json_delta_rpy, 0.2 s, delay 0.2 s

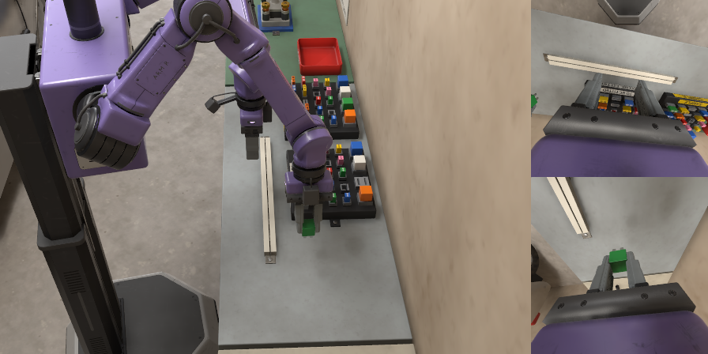R 445 -307 979, -4 -26 -97, 99 -14 0, 27. L 370 -71 1022, 0 0 -100, 18 98 0, 60. Base. Camera 176 -1152 1987, 15 70 -70, 98 -21 -1

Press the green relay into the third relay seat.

{"right": {"position": {"x": 18.4, "y": 15.3, "z": 2.6}, "rotation": {"roll": 0.1, "pitch": -0.2, "yaw": 7.8}, "grip": 0.00}}
